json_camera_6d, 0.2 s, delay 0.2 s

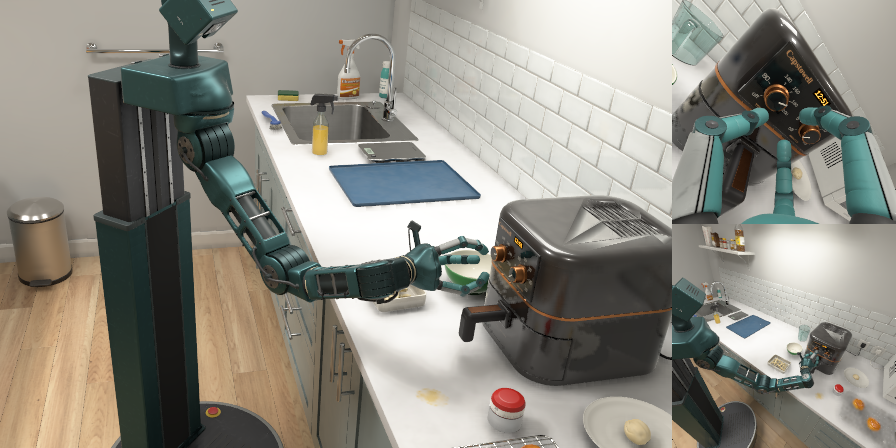R 291 78 1398, 98 -8 17, 17 12 -98, 42, tips 0 -29 152, 25 15 152, -25 15 152. Base. Camera 878, 5 -90 -44
{"arm": {"position": [0.291, 0.078, 1.398], "rotation": [-0.059, -0.990, -0.130, 0.174, 0.118, -0.978], "gripper": 0.042, "thumb": [0.000, -0.029, 0.152], "index": [0.025, 0.015, 0.152], "middle": [-0.025, 0.015, 0.152]}, "base": [0.000, 0.000, 0.000]}

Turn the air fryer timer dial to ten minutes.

{"arm": {"position": [0.293, 0.086, 1.379], "rotation": [-0.219, -0.861, 0.459, 0.079, -0.485, -0.871], "gripper": 0.043, "thumb": [0.000, -0.030, 0.152], "index": [0.026, 0.015, 0.152], "middle": [-0.026, 0.014, 0.152]}, "base": [0.000, 0.000, 0.000]}
